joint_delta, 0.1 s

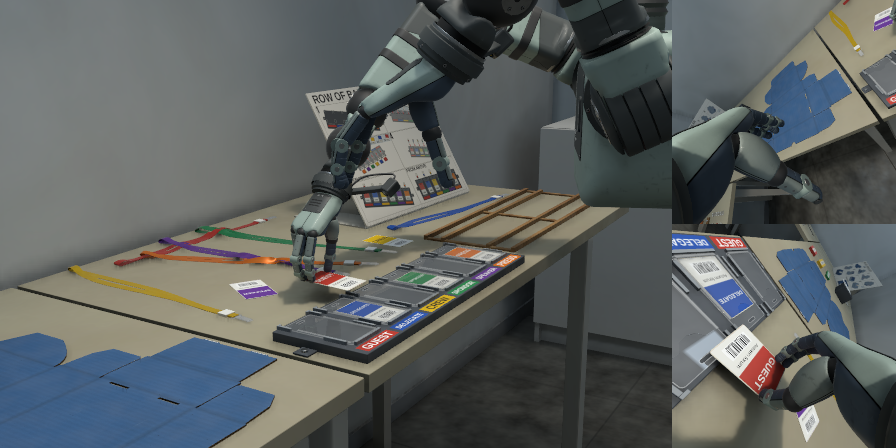R joints 121 -4 25 93 -8 -5 -53, 508 44 42, 3 -2 -100, 40 92 0, 39, tips 12 13 105, 20 63 105, 6 66 105, -8 36 47. L joints 154 2 -86 120 -71 -21 -35, 328 457 270, 0 0 -100, -100 0 0, 81, tips 13 10 103, 18 -89 104, 3 -90 105, -11 -90 102. Torso joints 664. Base. Camera 210 1270 427, 21 -95 -24, -98 -21 -2

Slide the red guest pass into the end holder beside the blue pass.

R502501500504500502499485t501513498i500496499m500494498r500500500 L502498498503499498498500 B518549501
